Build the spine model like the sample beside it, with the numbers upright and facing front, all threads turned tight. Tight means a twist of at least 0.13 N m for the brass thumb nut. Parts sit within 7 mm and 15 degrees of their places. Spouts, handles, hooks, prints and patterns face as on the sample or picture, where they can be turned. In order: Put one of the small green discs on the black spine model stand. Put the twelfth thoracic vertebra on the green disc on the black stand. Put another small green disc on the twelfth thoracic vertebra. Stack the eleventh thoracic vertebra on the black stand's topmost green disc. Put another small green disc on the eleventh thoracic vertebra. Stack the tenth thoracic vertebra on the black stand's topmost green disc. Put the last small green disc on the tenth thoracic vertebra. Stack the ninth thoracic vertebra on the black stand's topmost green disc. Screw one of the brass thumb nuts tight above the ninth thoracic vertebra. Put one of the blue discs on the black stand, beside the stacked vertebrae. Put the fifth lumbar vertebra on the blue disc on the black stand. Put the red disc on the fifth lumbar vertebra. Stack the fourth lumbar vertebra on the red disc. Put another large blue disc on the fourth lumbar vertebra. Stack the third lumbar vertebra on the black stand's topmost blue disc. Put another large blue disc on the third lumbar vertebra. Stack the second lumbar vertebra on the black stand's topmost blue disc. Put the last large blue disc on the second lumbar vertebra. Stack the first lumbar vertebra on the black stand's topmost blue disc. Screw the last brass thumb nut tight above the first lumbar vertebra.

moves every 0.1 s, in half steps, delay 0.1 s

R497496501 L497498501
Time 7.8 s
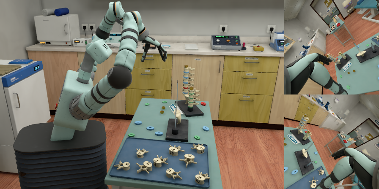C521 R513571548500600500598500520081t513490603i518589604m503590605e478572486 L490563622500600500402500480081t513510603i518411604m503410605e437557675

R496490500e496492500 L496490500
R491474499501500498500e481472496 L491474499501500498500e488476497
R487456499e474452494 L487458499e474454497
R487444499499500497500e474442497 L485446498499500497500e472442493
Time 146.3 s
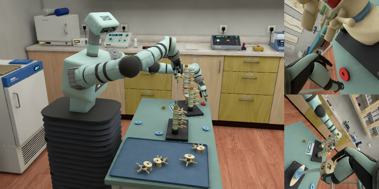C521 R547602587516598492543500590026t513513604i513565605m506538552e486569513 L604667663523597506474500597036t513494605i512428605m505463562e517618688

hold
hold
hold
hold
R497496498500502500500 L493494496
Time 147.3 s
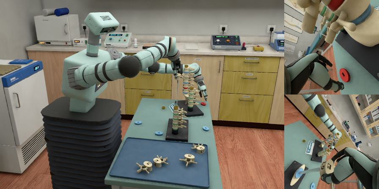C521 R547602587516598492544500590026t513513604i513565605m506538552e486569513 L603666663523597506474500597036t513494605i512428605m505463562e517618689

R501502498504508505500
R501506498504508505500
R499508497
R497508498
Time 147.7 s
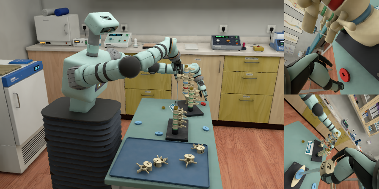C521 R548603587513599494548499588026t513513604i513565605m506538552e486570513 L603666663523597506474500597036t513494605i512428605m505463562e517618689

R497508498
R497508498
R498508499
R498508499
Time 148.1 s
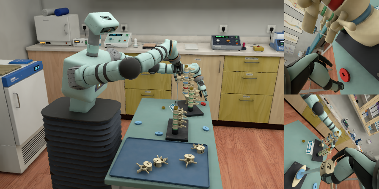C521 R548606587513599494548499588026t513513604i513565605m506538552e486571512 L603666663523597506474500597036t513494605i512428605m505463562e517618689

R497508498
R497508498
R497508498
R497506498
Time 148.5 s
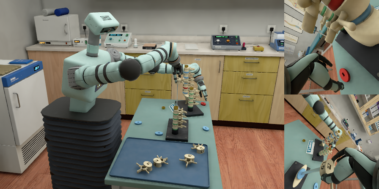C521 R548608587513599494548499588026t513513604i513565605m506538552e486572512 L603666663523597506474500597036t513494605i512428605m505463562e517618689

hold
hold
L496498500
R498506499501500503500 L496508500500502500500
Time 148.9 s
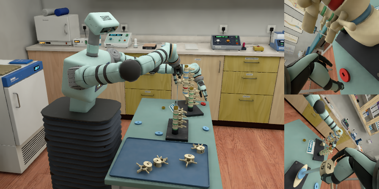C521 R548609586513599494547500588026t513513604i513565605m506538552e486573512 L603666663523597506474500597036t513494605i512428605m505463562e517618689

R498516499501500505500 L497518498
R499514497506500513500 L497530498
R500508496513500521500 L496536500
R500504496515500525500e510516510 L496528500
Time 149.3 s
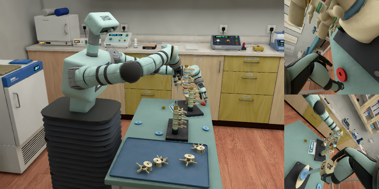C521 R548612586505600497547500588026t513513604i513565605m506538552e488576512 L604672663523597505475501597036t513494605i512428605m505463562e518619684

R499504497514500524500 L494516499
R499518497509500517500
R499532497507500511500 L494498499
R499532497506500513500
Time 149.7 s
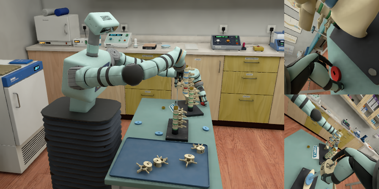C521 R548617586488599507547500588026t513513604i513565605m506538552e489580514 L604676663523597506475500597037t513495605i512428605m505463562e519619682

R499530497507500516500
R501526498510500519500
R502524497512500523500 Lt500499500
R502532497512500519500
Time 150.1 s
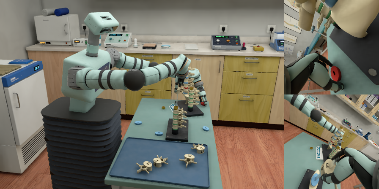C521 R548623586474595514547500588026t513513604i513566605m506538552e491587516 L604676663523597506475500597037t513495605i512428605m505463562e519619682

R499546497507500511500 L494498499500502500500
R498566499
R498578499
R498572499e501540505 Li501499500
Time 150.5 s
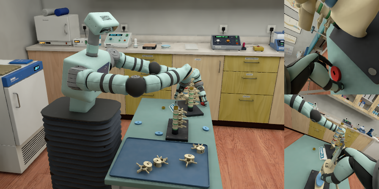C521 R548637586469593517547500588026t513513604i513566605m506538552e492596517 L604676663523597506476500597037t513495605i512428605m505463562e519619681

R498556499e501530505
R498536499t500518496e501522505
R498520499
R498508499 Lt500498500
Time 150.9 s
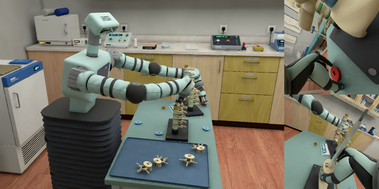C521 R548647586469594517547500588026t513513604i513565605m506538552e492601517 L604676663523597506476500597037t513495605i513427605m505463562e519620682

hold
hold
R498498499501500503500t500510499i501491499 Lt500495500i500506500
Rt501500500i500499500 L494498499499500502500
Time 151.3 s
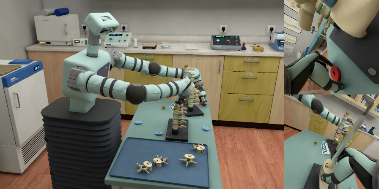C521 R548647586469593517547500588026t513513604i513565605m506538552e492601518 L604676663523597506476500597037t512495604i513427605m505463562e519620682

Rt500499500i500501500
Rt500498500i500502500 Lt501496500i500506500
Rt500498500i500502500 Lt501496500
R497494498t500498500i500502500 Lt501496500i500505500
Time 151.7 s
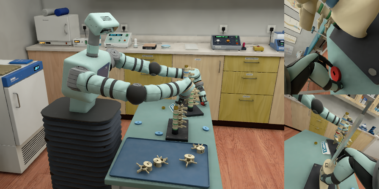C521 R548647586468593517547500588030t513510604i513568605m506538552e492601518 L604676663523597505476500597032t512492604i512432605m505463562e519619682

R498480496500502500500t500496500i500504500m500499504 Lt501495500
R498462492499504497500m500498506 L496496500
R499442469498516496500t500498500i500502500m500499507 L496480500501500498500t501495500
R500430444498528496500m500500506 L497456498t500499500i500501500
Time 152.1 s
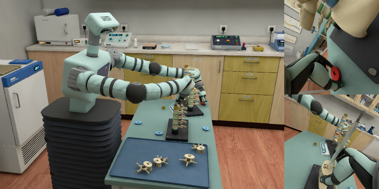C521 R549642585470594518550500586034t513507604i513571605m506536557e490596513 L604676663523597505476500597028t512489604i512434605m505463562e519619683

R499434423498540496500 L498422496501502498500t500494499i501507499m500500499
R497452406498548496500m500500503 L500394493501506498500t501487499i502514498m500500497
R497470399496552495500e441458434 L502380485500508500500t501482497i502518496
R497488399496554495500e441462443 L502378480500508500500m500500497
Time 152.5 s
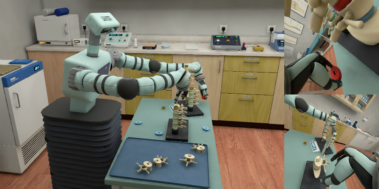C521 R549630567480595524576500566035t513507604i513571605m506537562e479586497 L605658662524597506479500598026t513488604i513436605m505463560e520612686

R496506400493556496500e444468453 L498378476500510500500t501481496i501518496m500500497
R492520403492556498500 L489382468500510500500t501482497
R490534406492554498500 L474388457500510500500i502517497m500500497e505452499
R490544409492554498500 L463394448500512500500t501484497i503516497e501462505
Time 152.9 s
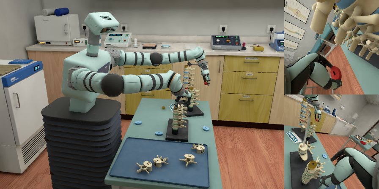C521 R549634542494597525597500523035t513507604i513571605m506536562e466580487 L603629654524597504487499599025t512487604i512436605m505463557e522600686

R493548413491554499500 L450406439498512499500t501486498i503514498m500500498
R498552416493554500500 L441420431497510501500t501488498i502513498m500500498
R501554415493554500500 L432432426499510502500i501512498m500500498
R504554414492554502500 L423442421499510502500t501489499i501511498
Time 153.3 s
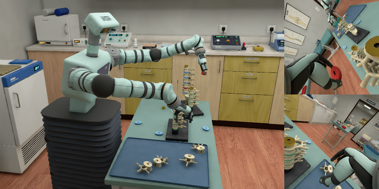C521 R549645525503598521599500487035t513507604i513571605m506536562e461581484 L593612641525597502494499600025t513488604i513436605m505463554e521596689

R506552418492554502500 L420452419499510502500m500499498
R506552422492550502500 L417460417499510502500i501512498m500499499
R506546434494542503500 L416466414497510501500t501488498
R505538452495534501500 L416472414497510501500
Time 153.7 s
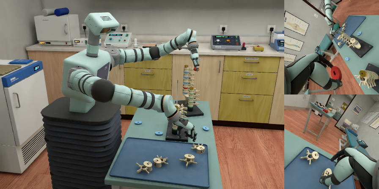C521 R550657506508599514587500450035t513507604i513571605m506536562e462586484 L576602623525597501501499600026t513488605i513436605m505462553e521593689

R504528470497522501500 L417480412499512502500
R502518485497510501500 L419484409499512502500
R499508495497504501500 L422492408499512502500
R498500499500502500500 L427498411497512501500
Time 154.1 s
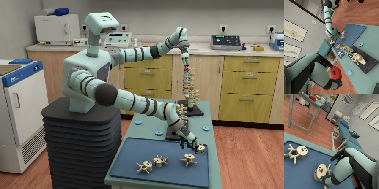C521 R551663500508599511579500439035t513507604i513571605m506536562e464589485 L559599603525597499509499600026t513488604i513436605m505462553e523591681

R499498502 L441510422497512501500
L458520441499510502500
L476522465499506502500
L489520487
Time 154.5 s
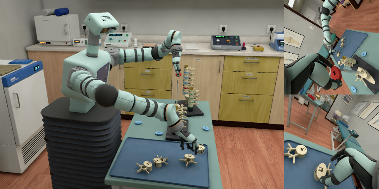C521 R551663500509599511579500438035t513507604i513571605m506536562e464589485 L547602587524597497517499599026t513488604i513436605m505462553e525592673

L496512500
hold
hold
hold
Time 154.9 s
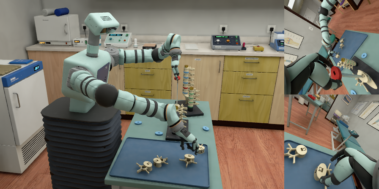C521 R551663500509599511579500438035t513507604i513571605m506536562e464589485 L547604586524597496517500599026t513488604i513436605m505462553e525594673

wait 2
R498496503
R500496504 L501498505
R500496504
L498498503
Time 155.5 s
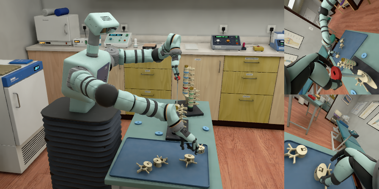C521 R552663500509599511579500438035t513507604i513571605m506536562e465590485 L547605587524597496517500599026t513488604i513436605m505462553e525594673

hold
hold
L499498502500502500500
L500500500499504502500
L501500498501504503500
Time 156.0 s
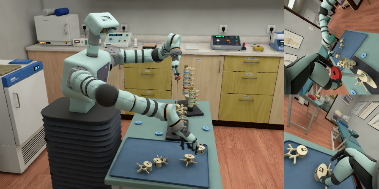C521 R552663500509599511579500438035t513507604i513571605m506536562e465590485 L547605587524597496518500598026t513488604i513436605m505462553e525594673

L501502498501502503500
L500506500
L497508501
L496508502
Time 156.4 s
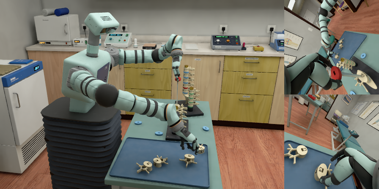C521 R552663500509599511579500438035t513507604i513571605m506536562e465590485 L548607586522597496519500598026t513488604i513436605m505462553e525595672

L498508503
L499508502
L497508501
L497508501
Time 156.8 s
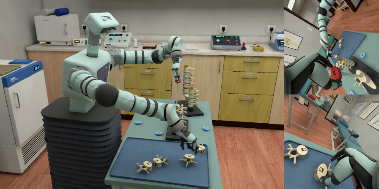C521 R552663500509599511579500438035t513507604i513571605m506536562e465590485 L548609586522597496520500598026t513488604i513436605m505462553e525597673

L499508502
L498508503
hold
hold
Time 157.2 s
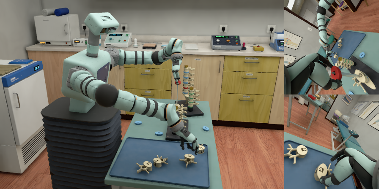C521 R552663500509599511579500438035t513507604i513571605m506536562e465590485 L548611586522597496519500598026t513488604i513436605m505462553e525598673

hold
R498506503e512504507 L499500502501500505500
R499520506e516512509 L500500500503500515500
R499532506e516520509 L502500501503500523500
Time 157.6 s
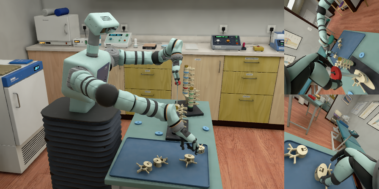C521 R552665501509599511579500438035t513507604i513571605m506536562e466590486 L548612586519598497519500598026t513488604i513436605m505462553e525598672

R500536504 L503500502505500528500
R500526504 L504500500507500532500
R498516503 L503504499507500532500
L502518501505500524500
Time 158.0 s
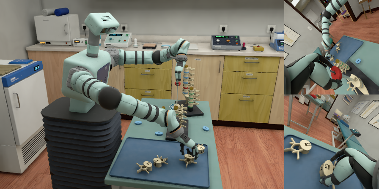C521 R552672501508599511579500438035t513507604i513571605m506536562e467594487 L548613586496600501520500598026t513488604i513436605m505462553e526596667

L501530503504500514500
R499496502498500499500 L501532503503500511500
L499528502502500513500
L500524500502500520500
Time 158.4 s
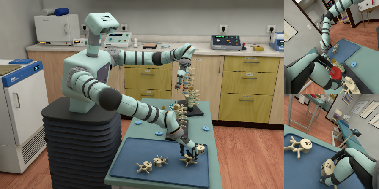C521 R552672501509599511579500438035t513507604i513571605m506536562e467594487 L548619586483599504520500598026t513488604i513436605m505462553e526599665

L502522501506500526500
L502524501506500522500
L502530501503500515500
L499550502
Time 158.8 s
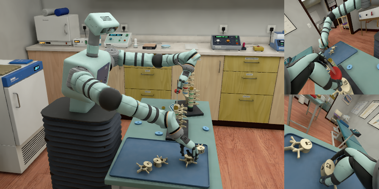C521 R552673501509599511579500438035t513507604i513571605m506536562e467594487 L549625586467594507520500598026t513488604i513437605m505462553e525602660

L498570503
L499566502
L497554501
L499536502
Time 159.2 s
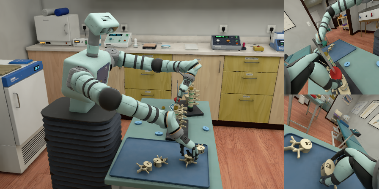C521 R552673501509599511579500438035t513507604i513571605m506536562e467594487 L549639586465593507520500598026t514488604i513437605m505462553e524610660

L499520502
hold
L498500503
hold
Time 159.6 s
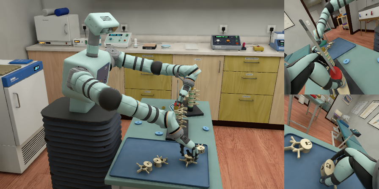C521 R552672501509599511579500438035t513507604i513571605m506536562e467594487 L549644586465594507520500598026t514488604i513437605m505462553e524612660

hold
R497498501501500498500t500503500i500497500 L497498501501500503500t500491499i501509499
Rt500506500i500495500 L497496501t500497500i500503500
Ri500495500 Lt500501500i500499500
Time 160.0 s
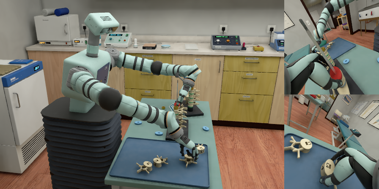C521 R552673501510599511579499438033t513508604i513570605m506536562e467594487 L549644586464593507520500598026t514488604i513436605m505462553e524612660

Rt500505500i500495500 L498494503t500501500i500499500
Rt499504500i500495500 L498480503t500502500i500498500
Rt499502500i500497500 L497458501t500502500i500498500
Rt500509499i501491499m500500498 L497426501499498497500t500506500i500493500m500500501
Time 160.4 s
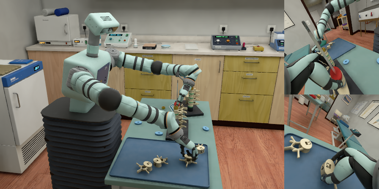C521 R552673501510599511579499438027t513512604i513566605m506536562e467594487 L549641586464593507520500598030t513490604i513434605m505462553e524609660

R498494503t501516497i501485497m500500497 L497398501t500504500i500494500m500501505
R499478509500498500500t502518497i502483497 L494388499500498500500t499502500m500502506
R502458517499492502500t502519496i502482496m500500497 L490394497500496500500m500501506
R505436540499478502500m500500497 L480416495499494502500m500500505
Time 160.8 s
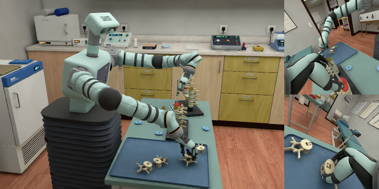C521 R552670502509599511579500439025t513513604i513565605m506536559e467592487 L548619585465594506518500598036t513494604i513428605m505464557e526596660

R507420567500464500500 L462440494499492502500
R507416583500456500500m500500497 L432466498500490500500m500500503
R509418588500452500500e513462514 L404490502501488503500
R507420592500450500500 L387508508501490503500
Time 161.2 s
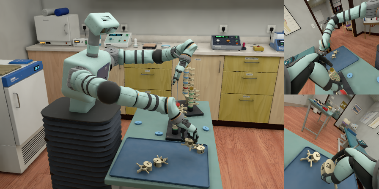C521 R554654517505599513593500464024t513514604i513565605m506537556e467583488 L537609584465594504511500599035t513494604i513428605m505464562e526594667

R504420593500450500500m500500498 L384522513499490502500
R501422591500452500500 L388540521499492502500
R499420590500452500500 L396558528498494503500
R495420588500450500500t502518497m500501499 L415578531500494504500
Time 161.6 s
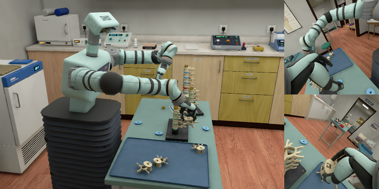C521 R555636537500599513600499501024t513514604i513565605m506537554e470577492 L512616587464593501504500600035t513494604i513428605m505464562e524601679

R493418588502450501500 L433592535501494503500
R491418587502450501500 L453604533
R486420587500448500500 L468612528499496502500
R485424586500446500500 L481612521
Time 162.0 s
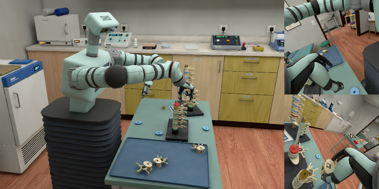C521 R553619557495599513592500539025t513514604i513565605m506538553e476573498 L499638593463593500500500600035t513494604i513428605m505464562e517616689

R485426586500446500500 L487608514
R485432586500444500500 L493592508
R484442583500442500500 L495574504e473552503
R484460572502448501500 L496552502e479538500
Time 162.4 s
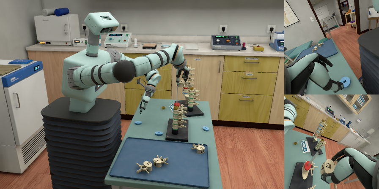C521 R550603576490599509567500574025t513514604i513565605m506538553e485571510 L497660596462593499499501600035t513494604i513428605m505464562e510630692

R486478556502458501500 L497530501e489522498
R492496534500472500500 L498512499e495510497
R495510516500488500500
R495508504501496498500
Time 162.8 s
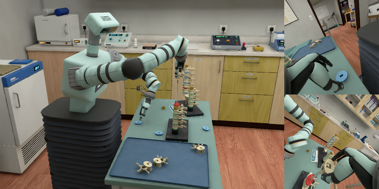C521 R548601587488599506544500590025t513514604i513565605m506538553e490573517 L497667596462593499499501600035t513494604i513428605m505464562e508633692

R496502500
hold
hold
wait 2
R497498498 L498496499
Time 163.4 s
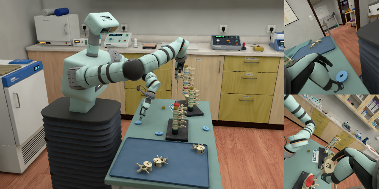C521 R548602587488599506543500590025t513514604i513565605m506538553e490573517 L497667596463593499499500600035t513494604i513428605m505464562e508633692

L499496497
R497498498
hold
hold
hold
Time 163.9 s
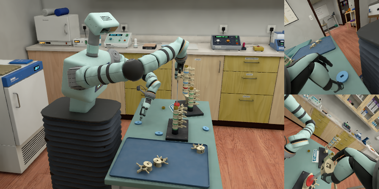C521 R548602587488599506544500590025t513514604i513565605m506538553e489574517 L497666596463593499499500600035t513494604i513428605m505464562e509633692

R500500500499504502500
R501504498501506503500
R500506500501504503500
R498506499
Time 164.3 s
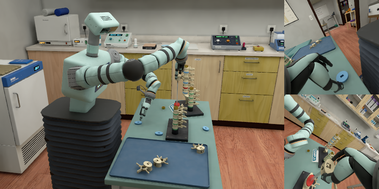C521 R548603586486599507546500589025t513514604i513565605m506538553e490574517 L497666596463593499499500600035t513494604i513428605m505464562e509633692

R498508499
R497508501
R497508501
R498508499
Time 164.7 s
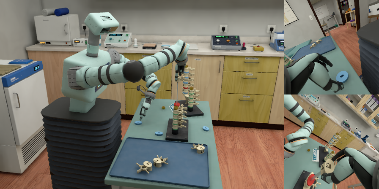C521 R548606586486599506546501589025t513514604i513565605m506538553e490575516 L497666596463593499499500600035t513494604i513428605m505464562e509633692

R498508499
R496508500
R496508500e500502500
R498506499
